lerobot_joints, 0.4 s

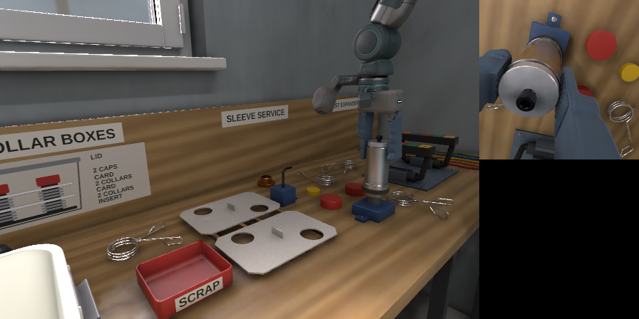R joints 20 35 118 1 26 88, 475 -159 929, 0 1 -100, 94 -33 0, 50. Torso joints 262. Camera 360 553 1099, 55 -80 -25, -83 -56 -4
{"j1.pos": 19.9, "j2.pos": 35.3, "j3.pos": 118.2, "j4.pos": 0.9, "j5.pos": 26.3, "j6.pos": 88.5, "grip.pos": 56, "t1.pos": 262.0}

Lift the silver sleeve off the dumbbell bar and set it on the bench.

{"j1.pos": 19.8, "j2.pos": 34.2, "j3.pos": 118.4, "j4.pos": 0.9, "j5.pos": 27.2, "j6.pos": 88.5, "grip.pos": 45, "t1.pos": 262.0}
